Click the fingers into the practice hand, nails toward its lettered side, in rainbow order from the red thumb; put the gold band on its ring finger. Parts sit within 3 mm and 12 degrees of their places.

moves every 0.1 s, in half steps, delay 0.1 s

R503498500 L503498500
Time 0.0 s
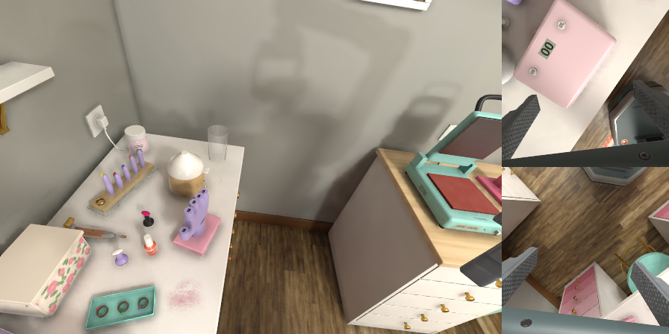C541 R587559288500600500418500442128e670509280 L467583235500600500581500558128e486537155

B502499502
B508496509
R503500500 B516492518
B525487528
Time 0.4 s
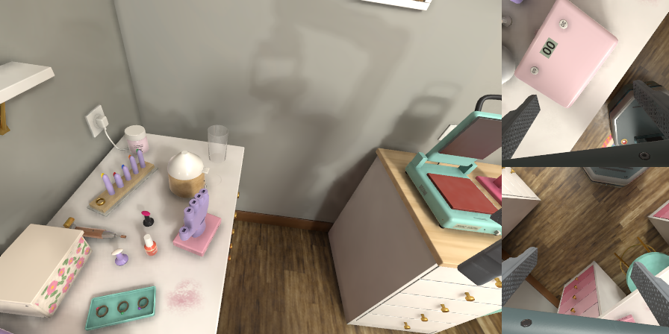C541 R585559288500600500419500441128e669509281 L466582234500600500581500559128e486537155

B533483537
B540480545
B547478552
B552476558
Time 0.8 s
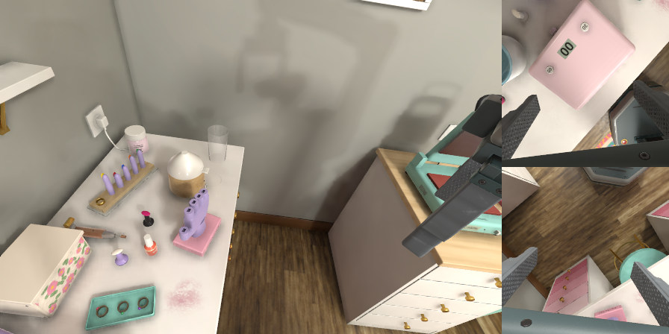C541 R569560298500600500426500432128e655509298 L456583231500600500574500568128e485537155

B557474564
L502498499 B560472568
B563471571
B565471572
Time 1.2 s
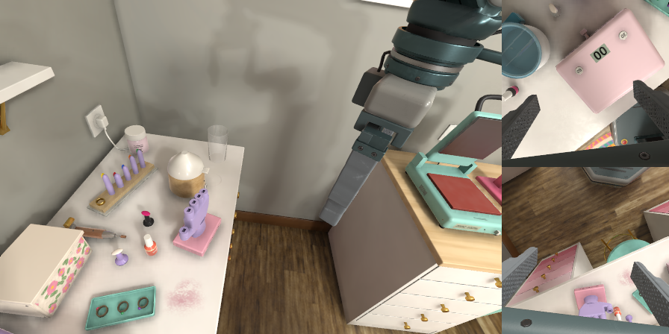C541 R540559309500600500440500420128e626509324 L442583223500600500560500580128e484537153

B565471572
B563471570
B560472568
B557473564
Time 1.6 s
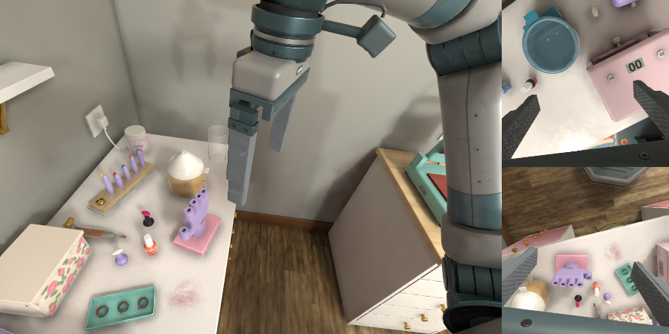C541 R506560315500600500458500409128e587509347 L428583211500600500542500591128e484537150

B553475559
B547478553
B540481546
B533484537
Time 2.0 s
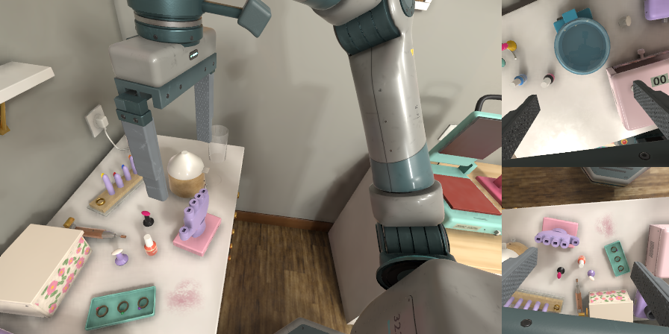C541 R479560315500600500473500404128e552509360 L418583199500600500527500596128e484537148

B525487528
B517491519
B509495510
hold
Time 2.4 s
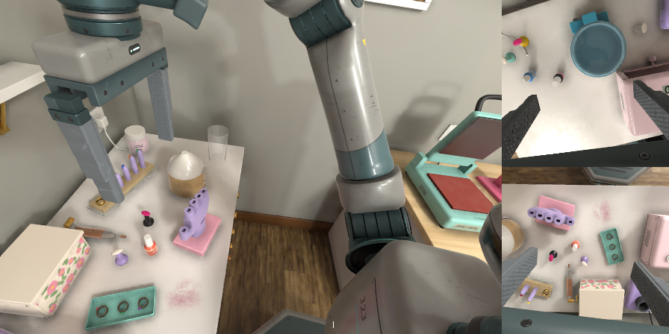C541 R467560313500600500480500402128e534508364 L415583193500600500520500598128e484537147

hold
hold
hold
hold
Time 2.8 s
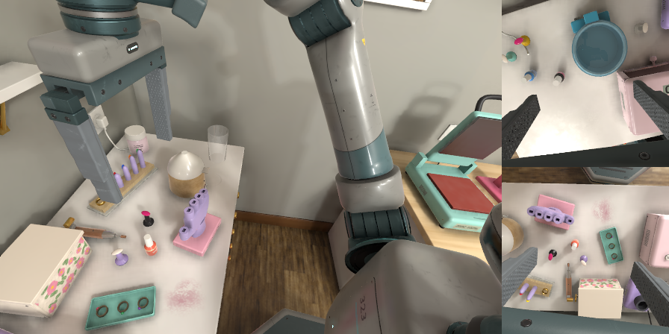C541 R467559313500600500480500402128e533509364 L415583192500600500520500598128e484537147

hold
hold
R492510518500506500460
R478526536500516502460
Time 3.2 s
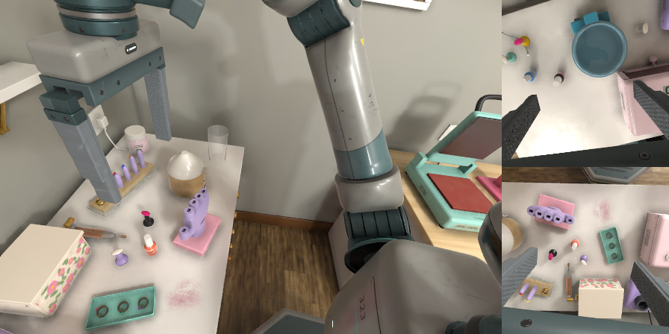C541 R466559313500600500480500402128e532509364 L415583193500600500520500598128e484537147

R456548566500540500460
R440566588500564500460e482526528
R428578604500584500460e470540538
R423584612500594502485e466548540
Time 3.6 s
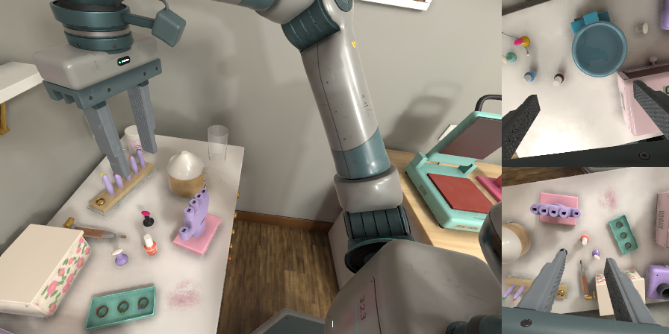C541 R459567322500600500460500408043e531511367 L415583193500600500520500598128e484537147

R421588614500598502500e456562548
R421588616500600502500e452568546
R419588616500602502500e446576548
R419588616500602502500e444582546
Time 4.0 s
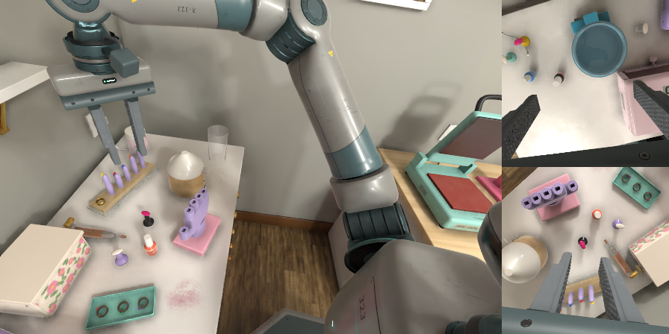C541 R447580339500600499420500441038e525519374 L415583193500600500520500598128e484537147

R417590614502602502500e444582538
R415594612502602506500e446584534
R413598606502602510500e448580526
R410602598502598514500e450584524
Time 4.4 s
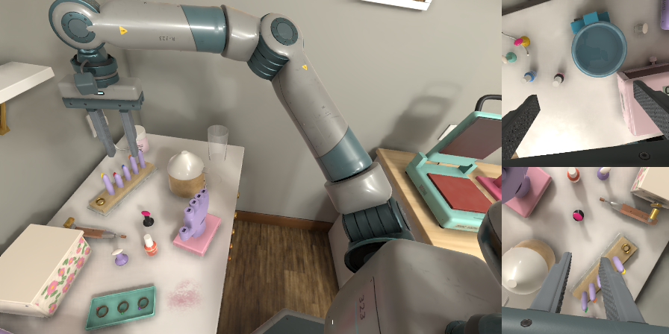C541 R434594357499600500400499491038e517531381 L415583193500600500520500598128e484537147

R408604584502578514500e444586516
R410604568502556514500e440584506
R424592550
R440572532502514506500
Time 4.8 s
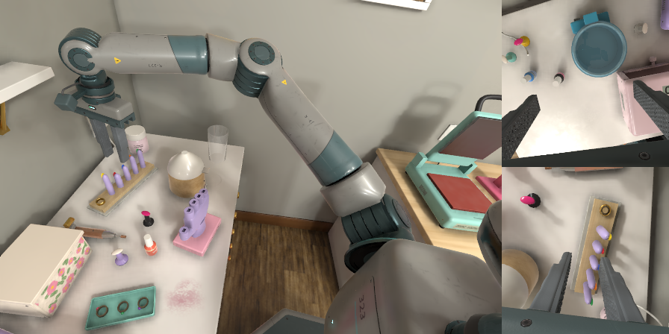C541 R422608368494600501405494529038e509544384 L415583193500600500520500598128e484537147

R462544516
hold
R494506502
hold
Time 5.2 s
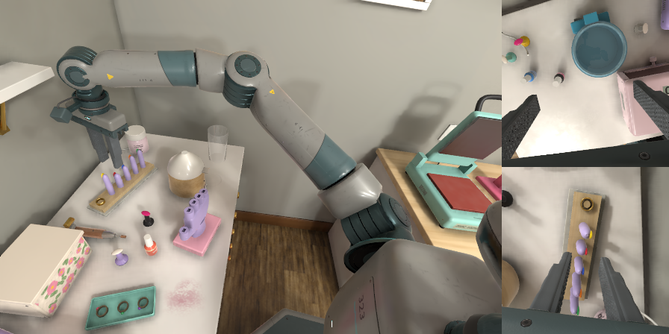C541 R414618372492600503407492535038e504551383 L415583193500600500520500598128e484537147

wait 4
R504496500
hold
hold
hold
R504524500500500498500
R504550500498502494500
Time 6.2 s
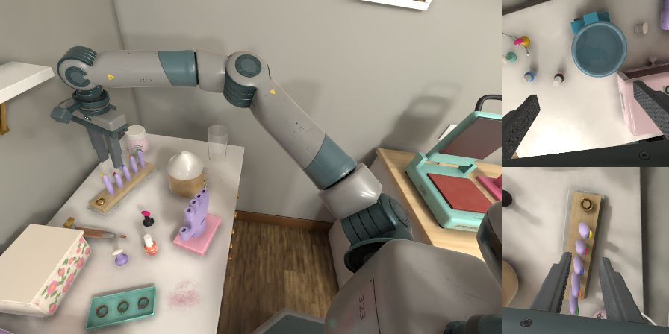C541 R414618372492600503407492535038e504551383 L415583193500600500520500598128e484537147

R504584498496502490500
R504602500496502488500
R504596498496500490500
R506576500496500492500
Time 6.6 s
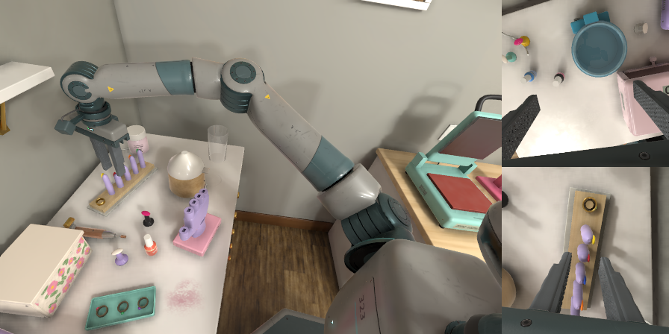C541 R414626372495600502407495536038e501556383 L415583193500600500520500598128e484537147

R504546500
R504522500
R502508500500500500500
hold
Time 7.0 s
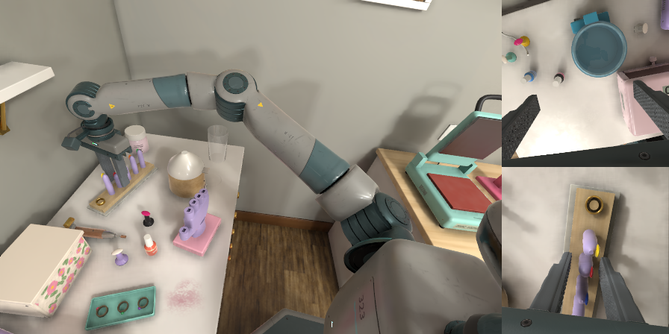C541 R414638372500600500407500536038e499562383 L415583193500600500520500598128e484537147

hold
hold
R502498500500500500462
hold
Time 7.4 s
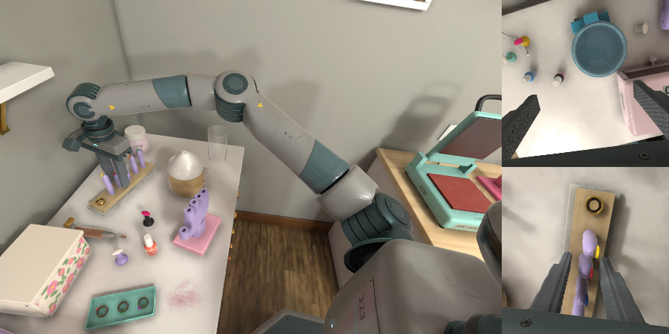C541 R414638372500600500407500536038e499562383 L415583193500600500520500598128e484537147

hold
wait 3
R504482500
R506462498e500482490
R514432494502500506500e518458500
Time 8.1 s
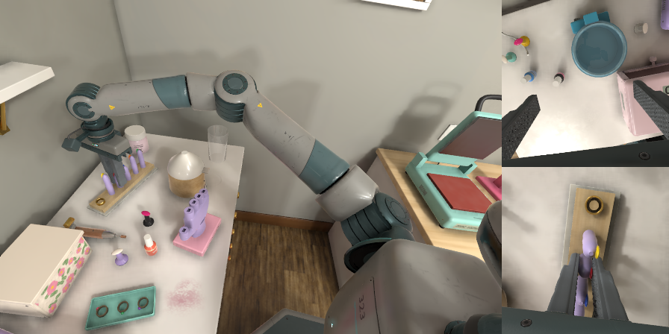C541 R414638372500600500407500536017e499562383 L415583193500600500520500598128e484537147

R528408490504500510500
R550384480
R570368472502506506500
R580372462498536500500
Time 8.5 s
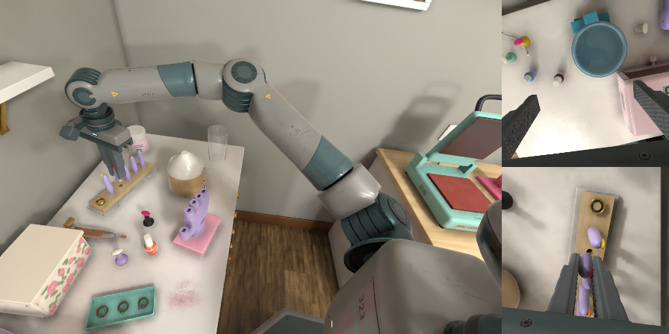C541 R417626371496600502407496536017e504553385 L415583193500600500520500598128e484537147

R582388454496572498500e556418496
R580412446494608494500
R576430440494630494500
R574444434494642494500e538428472
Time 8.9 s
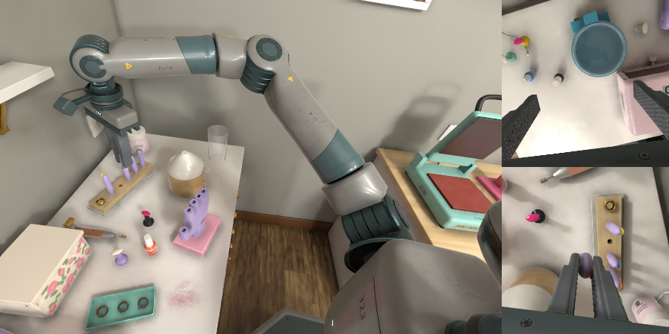C541 R429608365496600502420496560017e514541386 L415583193500600500520500598128e484537147

R572454432494646494500e538428468
R572460430496646496500e542424462
R574462430498648498500e546424458
R574466430498648498500e550422452
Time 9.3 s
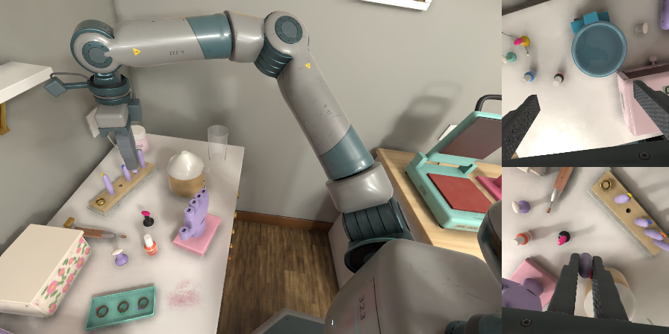C541 R440601354499600500483500599017e521529382 L415583193500600500520500598128e484537147

R576470430500648500500e554420444
R578478430498648500500e556418436
R578482430500648500500
R580488432498646500500e556428434
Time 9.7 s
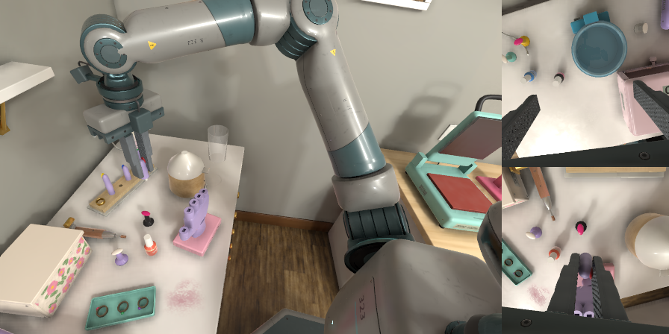C541 R451596344500600500558500582017e530516374 L415583193500600500520500598128e484537147

R580494434500644498500e552442446
R584498436498642498500e548456460
R586502436500638498500e546462466
R582504440498610500500e540474482
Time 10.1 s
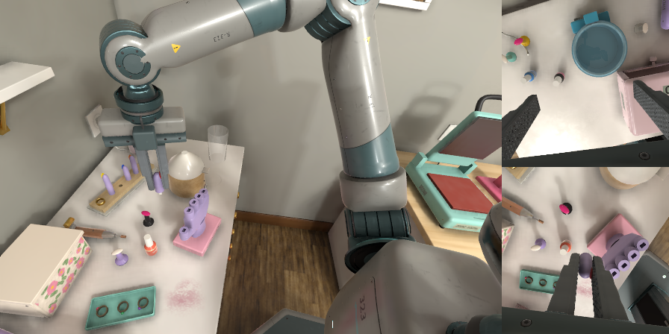C541 R463595333500600500598500519017e539506365 L415583193500600500520500598128e484537147

R572504446500576500500e530486496
R552502462e516496504
hold
hold
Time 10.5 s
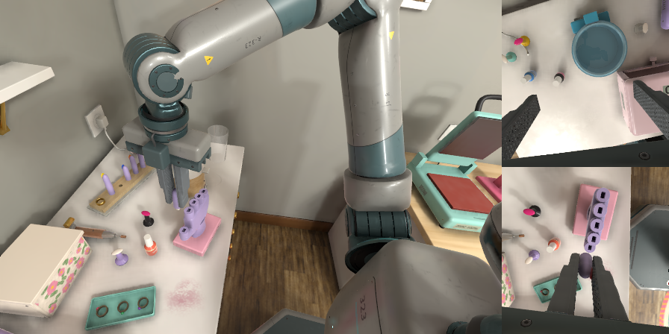C541 R474596324499600501595501470017e546502363 L415583193500600500520500598128e484537147

hold
hold
hold
R502516500e484514516
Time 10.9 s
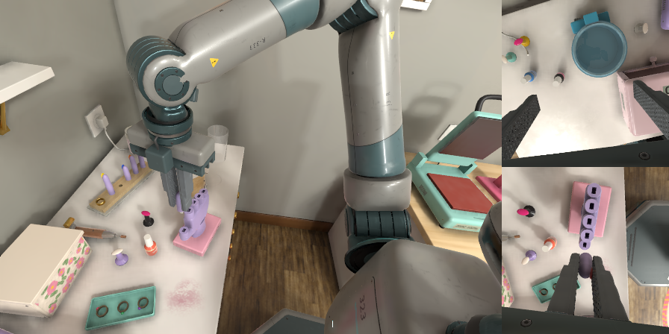C541 R475596323500600500595500468017e546502363 L415583193500600500520500598128e484537147

R500538500498502500500e470528530
R500564500e454544548
R500582500e442556556
R502578500e444558558
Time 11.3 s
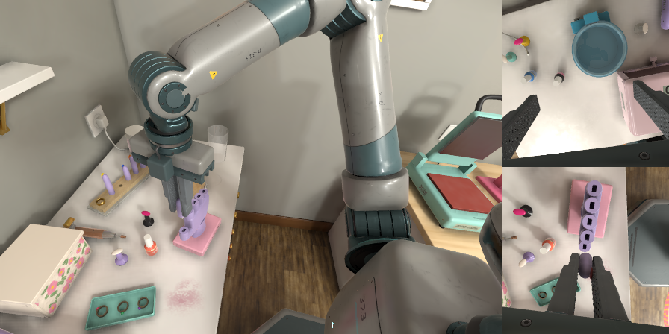C541 R475602323500600500594500467017e543505367 L415583193500600500520500598128e484537147

R502566500e450556552
R502550500e460548540
R502540500e468540530
R502534500e474528518
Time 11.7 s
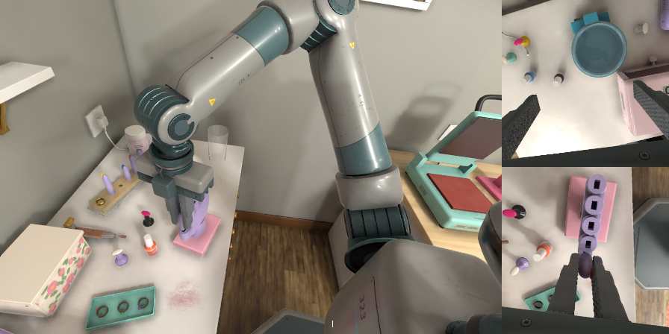C541 R475612323500600500594500467017e536513375 L415583193500600500520500598128e484537147

R502534500e478520510
R502532500e480514504
R502532500e482512502
R502526500e484510500
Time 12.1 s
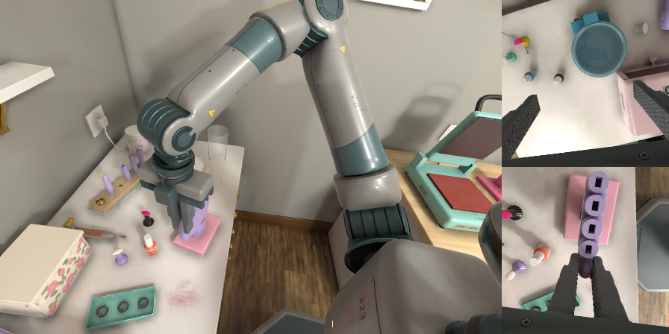C541 R475617323500600500594500467017e533516377 L415583193500600500520500598128e484537147

R504522500e484510500
R504514500
R504506500
R504498500
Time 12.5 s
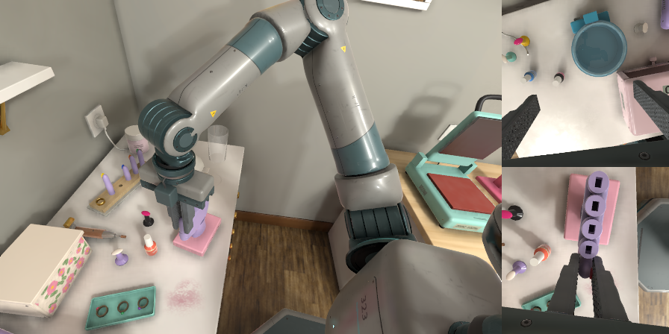C541 R475617323499600500594501467017e532516377 L415583193500600500520500598128e483537147

R504494500
R504492500
hold
hold
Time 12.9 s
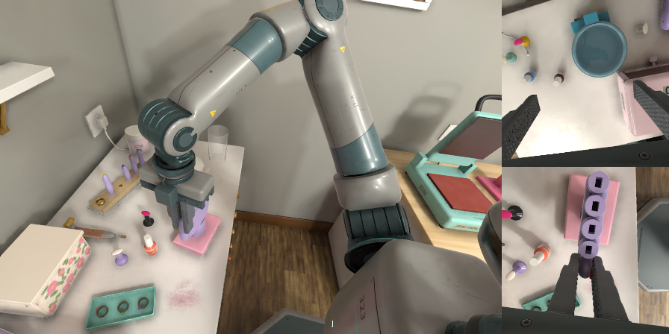C541 R475617323499600500594500467017e533516377 L415583193500600500520500598128e484537147

hold
R502494500500500500521
R502490500
R502474500
R500454502500498498500
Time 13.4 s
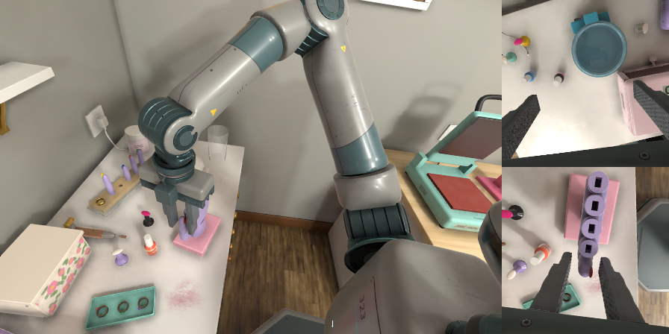C541 R475616323499600500594501467038e533516377 L415583193500600500520500598128e484537147

R494418514500488498500e516502514
R484394528500472500500e518512526
R466406554500438500500e504536546
R450436578500404500500e486558558
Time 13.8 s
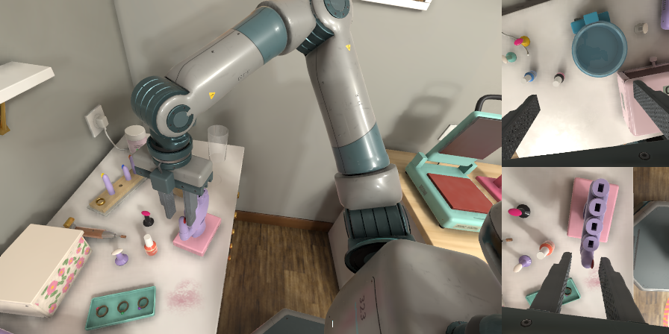C541 R474606324500600500596500471038e536516379 L415583193500600500520500598128e484537147

R438470594500378500500e470576564
R434492602500366500500e464582562
R434502602502364500500e464580554
R438504598502366502500e464576546
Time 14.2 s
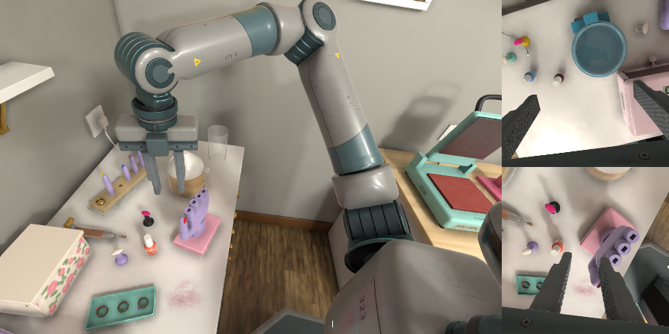C541 R465598336500600499597500526038e534525388 L415583193500600500520500598128e484537147

R438504596502366502500e466570538
R438504594500368502500e466564530
R438504596500368502500e466560522
R440504594502370502500
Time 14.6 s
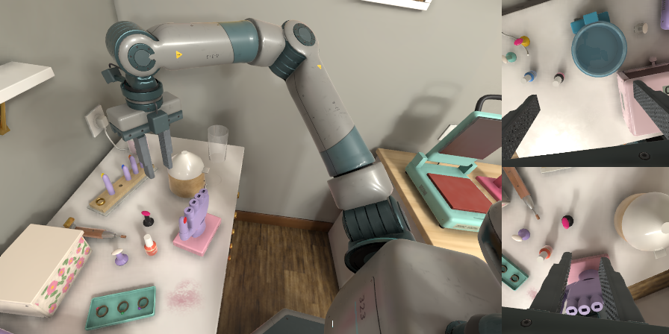C541 R457599349500600499563500578038e529536395 L415583193500600500520500598128e484537147

R440504592502372502500
R440506588502372502500
R438510588502372500500
R438516586502372500500e454542492
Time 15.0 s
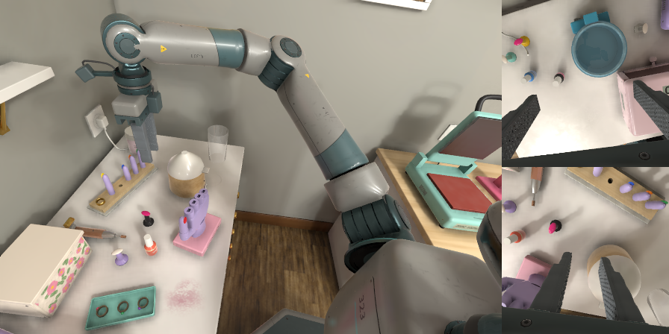C541 R446600365500600499491501600038e524545397 L415583193500600500520500598128e484537147

R436524582502374500500e452540486
R434532576500376502500
R426554570500388502500
R416574566500404502500
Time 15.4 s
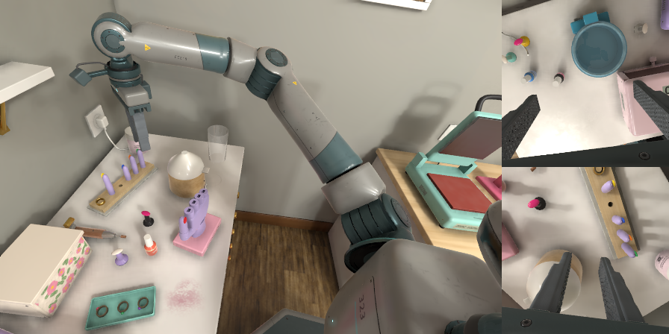C541 R435603378501600499431501573038e517551396 L415583193500600500520500598128e484537147

R420582552502434502500
R434576538502462502500
R458552520
hold
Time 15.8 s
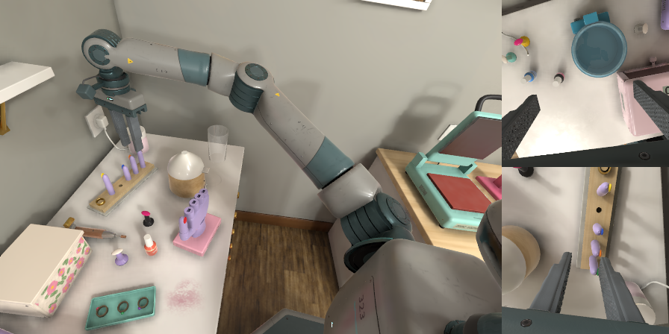C541 R423614387501600499408501538038e507560392 L415583193500600500520500598128e484537147

hold
R500502500
hold
hold
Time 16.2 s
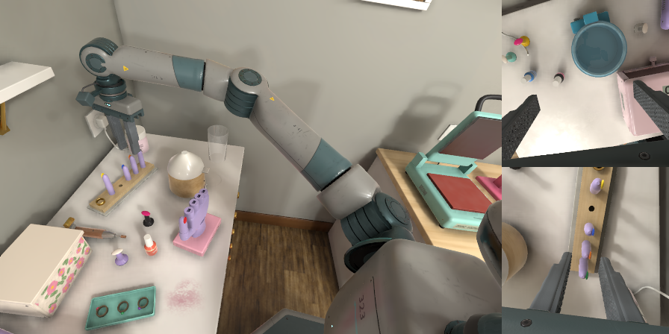C541 R420618388500600500407500536038e505562390 L415583193500600500520500598128e484537147

R500524500
R500552500
R500584500
R500602500
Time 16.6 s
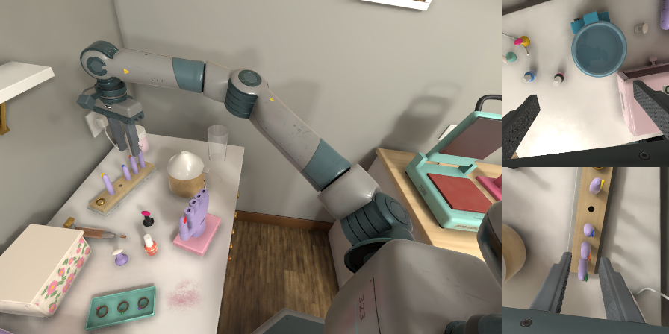C541 R420621388500600500407500536038e505563391 L415583193500600500520500598128e484537147

R502596500
R502578498
R504548500
R502522500
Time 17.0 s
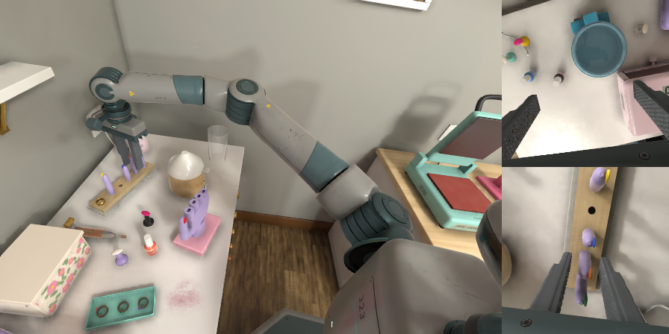C541 R420635388500600500407500536038e505570394 L415583193500600500520500598128e484537147

hold
hold
hold
R502498498500500500462
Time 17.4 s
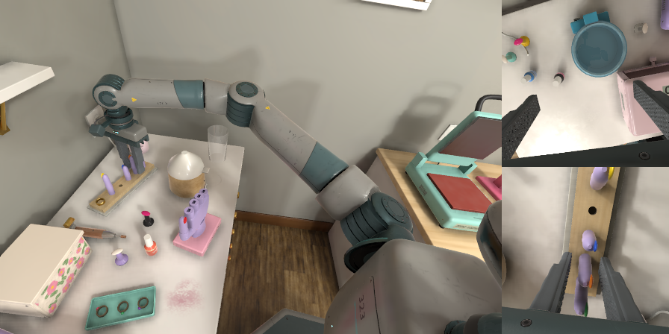C541 R420638388500600500407500536038e505572395 L415583193500600500520500598128e484537147

hold
hold
hold
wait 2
R502482500e494488490
